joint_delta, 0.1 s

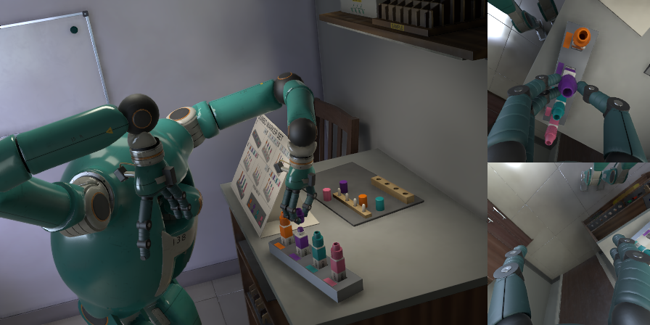R joints 30 125 19 119 135 -96 -47, 307 -314 346, 0 0 -100, 0 100 0, 126, tips 0 -75 146, 12 74 147, -12 74 147. L joints 110 59 -83 108 -72 86 138, 424 121 153, -14 2 -99, 40 91 -4, 21, tips 0 20 145, 12 -19 146, -12 -18 146. Torso joints 441. Base. Camera 861 -1082 832, -40 84 -37, 92 37 -14

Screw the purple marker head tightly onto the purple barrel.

L500500500500500500500485t500497499i500504499m500502499 B500500500
